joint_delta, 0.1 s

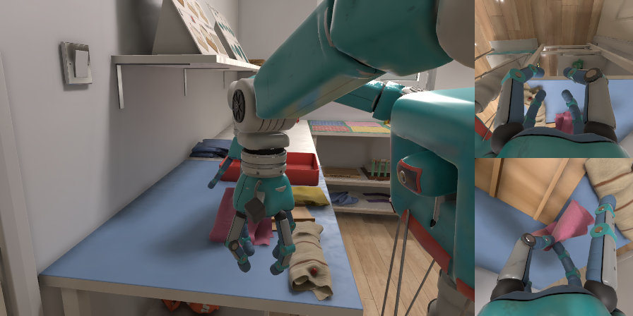R joints 108 42 -89 93 107 -78 -17, 480 -87 111, 0 1 -100, 5 100 1, 0, tips 0 -7 120, 83 0 119, 0 6 120, -84 0 118. L joints 119 67 -108 116 -68 69 105, 424 225 120, -1 1 -100, 74 67 0, 43, tips 0 29 123, 28 0 123, 0 -28 123, -28 0 123. Torso joints 296. Base. Camera 405 646 371, 12 -96 -24, -99 -13 0

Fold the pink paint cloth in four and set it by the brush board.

R516491510487506485503500t500516489i502500498m500477483r499500500 L500500500500500500500501t500501500i500500500m500499500r500500500 B500500500
